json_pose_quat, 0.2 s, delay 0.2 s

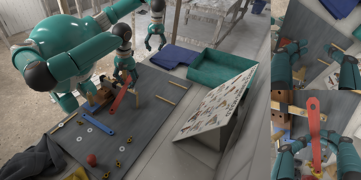R 489 -35 198, 2 1 -100, 95 30 2, 18, tips 0 -19 145, 12 16 146, -12 17 146. L 428 305 205, 0 -1 -100, 87 49 -1, 38, tips 0 28 145, 12 -27 146, -12 -27 147. Base. Camera 871 -473 686, -45 59 -67, 81 59 -2
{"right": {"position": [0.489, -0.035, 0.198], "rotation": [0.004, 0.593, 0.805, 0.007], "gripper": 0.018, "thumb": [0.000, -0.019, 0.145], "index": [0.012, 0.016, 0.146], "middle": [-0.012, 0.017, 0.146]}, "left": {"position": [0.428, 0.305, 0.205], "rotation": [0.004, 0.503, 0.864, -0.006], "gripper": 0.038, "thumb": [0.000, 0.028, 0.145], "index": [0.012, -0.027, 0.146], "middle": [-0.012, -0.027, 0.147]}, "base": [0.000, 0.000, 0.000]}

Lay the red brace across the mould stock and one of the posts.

{"right": {"position": [0.429, 0.023, 0.200], "rotation": [0.005, 0.461, 0.888, 0.008], "gripper": 0.004, "thumb": [0.000, -0.001, 0.137], "index": [0.012, 0.003, 0.141], "middle": [-0.012, 0.003, 0.141]}, "left": {"thumb": [0.000, 0.027, 0.145], "index": [0.012, -0.028, 0.146], "middle": [-0.012, -0.028, 0.146]}}
